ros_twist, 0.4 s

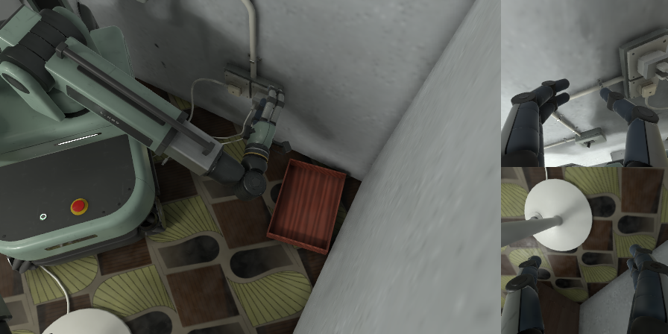R 627 31 343, 0 0 -100, 0 100 0, 126, tips 0 -75 146, 12 74 147, -12 74 147. L 142 611 449, -88 47 0, -20 -39 -90, 45, tips 0 31 145, 12 -30 146, -12 -30 146. Camera 679 419 1277, -40 10 -91, 29 96 -2

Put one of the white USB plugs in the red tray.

right_twist: {linear: {x: 0.001, y: 0.001, z: -0.101}, angular: {x: 0.00, y: 0.00, z: 0.00}}
right_gripper: {position: 0.126}
right_thumb: {thumb_x: 0.000, thumb_y: 0.000, thumb_z: 0.000}
right_index: {index_x: 0.000, index_y: 0.000, index_z: 0.000}
right_middle: {middle_x: 0.000, middle_y: 0.000, middle_z: 0.000}
left_twist: {linear: {x: -0.001, y: 0.000, z: -0.101}, angular: {x: 0.00, y: 0.00, z: 0.00}}
left_gripper: {position: 0.045}
left_thumb: {thumb_x: 0.000, thumb_y: 0.000, thumb_z: 0.000}
left_index: {index_x: 0.000, index_y: 0.000, index_z: 0.000}
left_middle: {middle_x: 0.000, middle_y: 0.000, middle_z: 0.000}
